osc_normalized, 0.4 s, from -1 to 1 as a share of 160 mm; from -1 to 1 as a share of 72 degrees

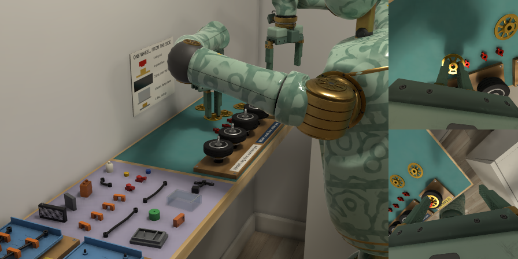R 483 -313 131, 0 0 -100, -32 -95 0, 110. L 538 2 55, 0 -1 -100, -42 -91 1, 19. Camera -271 1196 558, 55 -75 -36, -81 -59 -1

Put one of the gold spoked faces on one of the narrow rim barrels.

[0.000, 0.000, 0.000, 0.000, 0.000, 0.000, -1.00, -0.339, 0.440, 0.137, 0.003, -0.007, -0.004, 0.83]
